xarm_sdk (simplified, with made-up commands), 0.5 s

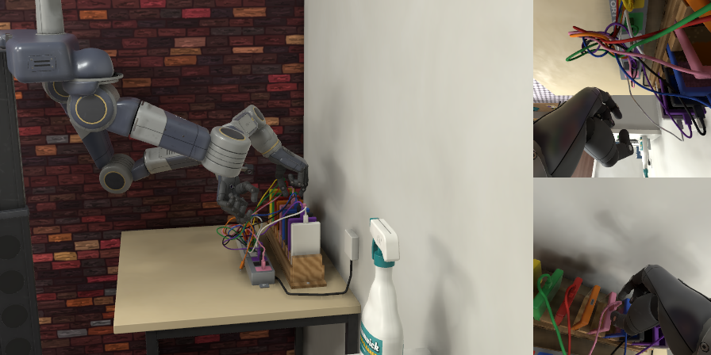R 626 -84 194, 5 6 -100, 92 -40 2, 13, tips 15 27 124, 15 67 125, 7 43 74, -10 40 66, -22 40 59. L 483 -145 189, 25 -97 -1, 38 8 92, 10, tips 17 -29 106, 17 -65 108, 6 -43 74, -10 -41 65, -22 -39 59. Base. Camera -204 -1754 739, 40 88 -26, 91 -41 -1
right.set_servo_cartesian([625.9, -83.9, 194.2, 178.8, -4.5, 66.8])
right.set_gripper_position(116)
right.move_thumb(15.1, 26.7, 124.1)
right.move_index(15.2, 66.5, 125.3)
right.move_middle(6.7, 43.2, 73.7)
right.move_ring(-9.8, 40.2, 66.3)
right.move_little(-21.7, 39.6, 58.9)
left.set_servo_cartesian([482.8, -145.2, 189.1, 90.8, 23.2, 14.6])
left.set_gripper_position(84)
left.move_thumb(17.3, -29.5, 106.2)
left.move_index(17.5, -64.9, 107.7)
left.move_middle(6.5, -43.1, 73.6)
left.move_ring(-9.9, -40.6, 65.4)
left.move_little(-21.7, -39.2, 59.1)
base.move(0.0, 0.0, 0.0)

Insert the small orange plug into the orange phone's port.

right.set_servo_cartesian([625.9, -83.3, 195.8, 178.7, -4.5, 66.8])
right.set_gripper_position(115)
right.move_thumb(15.0, 26.8, 124.1)
right.move_index(14.8, 67.0, 125.4)
right.move_middle(6.6, 43.3, 73.8)
right.move_ring(-9.8, 40.6, 66.2)
right.move_little(-20.8, 38.8, 59.5)
left.set_servo_cartesian([482.9, -145.2, 188.9, 90.8, 23.2, 14.6])
left.set_gripper_position(294)
left.move_thumb(18.3, -7.4, 123.3)
left.move_index(14.4, -89.2, 125.1)
left.move_middle(6.5, -43.2, 73.8)
left.move_ring(-9.9, -40.6, 65.5)
left.move_little(-21.5, -39.3, 59.2)
base.move(0.0, -0.1, 0.0)
